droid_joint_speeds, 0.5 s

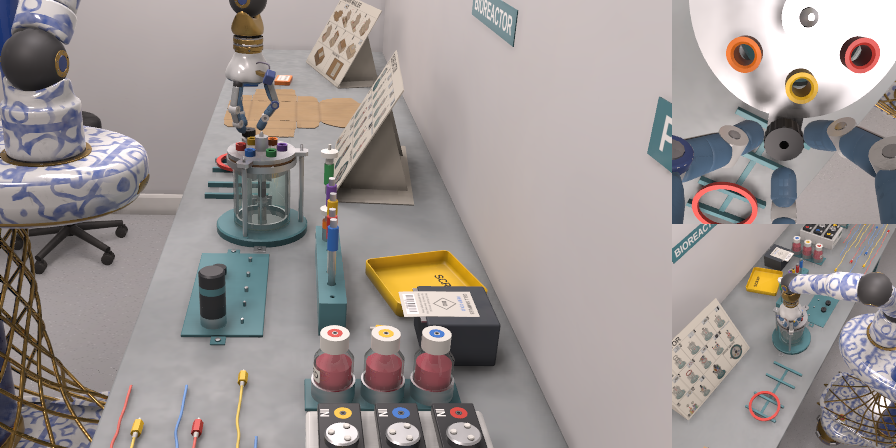R joints -85 39 -69 116 44 57 165, 399 208 204, -1 -1 -100, -99 -14 1, 31, tips 0 -24 147, 20 12 147, -21 12 147. Torso joints 578. Base. Camera 702 -1297 668, -7 91 -41, 100 9 3

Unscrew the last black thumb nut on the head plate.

[-0.04, 0.11, -0.09, 0.01, 0.13, 0.06, 0.05, 0.78, 0.000, 0.000, 0.000, 0.000, 0.000, 0.000, 0.000, 0.000, 0.000, 0.000, 0.000, 0.000, 0.000]
